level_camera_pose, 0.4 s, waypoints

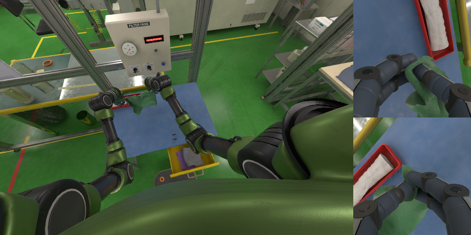R -159 656 564, -10 91 40, 89 26 -37, 0, tips 0 -4 146, 12 2 147, -12 7 147. L -360 657 471, -9 93 36, 20 -33 92, 0, tips 0 7 145, 12 -3 147, -12 -6 147. Base. Camera 1734, 0 88 47, 100 0 0
R460664391490591540589526463000t500500500i500500500m500500500 L410664368491593536520467592000t500500500i500500500m500500500 B500500500

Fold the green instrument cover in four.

R462654390490590542583531453000t500523487i500482490m500483492 L407654377490590542523461589000t500478488i500518490m500518491
